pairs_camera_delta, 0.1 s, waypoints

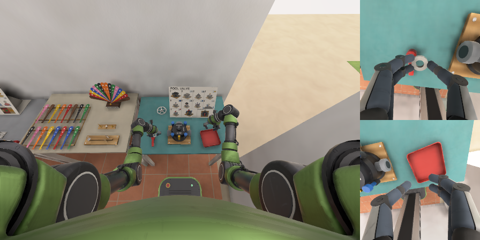R 231 59 930, 0 49 87, 100 7 -4, 35, tips 0 -27 146, 12 26 147, -12 26 147. L -213 124 1032, -2 42 91, 100 -4 4, 25, tips 0 23 145, 12 -19 147, -12 -19 146. Base. Head 0 60. Camera 1819, 0 -50 -87

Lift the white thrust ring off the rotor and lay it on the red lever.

R: position x=+0 y=+0 z=+0 grip=+1 thumb thumb_x=+0 thumb_y=+0 thumb_z=+0 index index_x=+0 index_y=+0 index_z=+1 middle middle_x=+0 middle_y=+0 middle_z=+1 | L: position x=-25 y=+14 z=+15 rotation rx=+0.1 ry=-0.3 rz=+0.1 grip=-14 thumb thumb_x=+0 thumb_y=-11 thumb_z=-3 index index_x=+0 index_y=+10 index_z=-3 middle middle_x=+0 middle_y=+8 middle_z=-3 | base forward=+0 left=-1 turn_left=+0.0 | head pan=-0.1 tilt=+0.0
